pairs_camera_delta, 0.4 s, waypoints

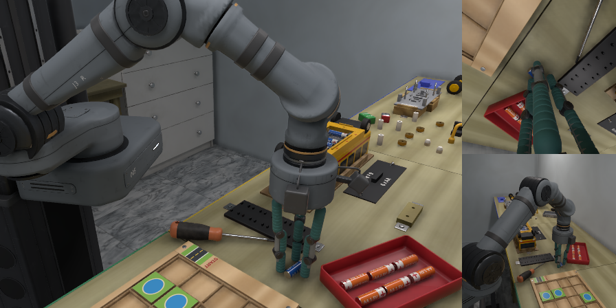R 109 186 649, -1 90 43, -68 -32 66, 32. Base. Camera 461, 0 -91 -42

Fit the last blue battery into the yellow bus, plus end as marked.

position x=+1 y=+0 z=+0 grip=-32
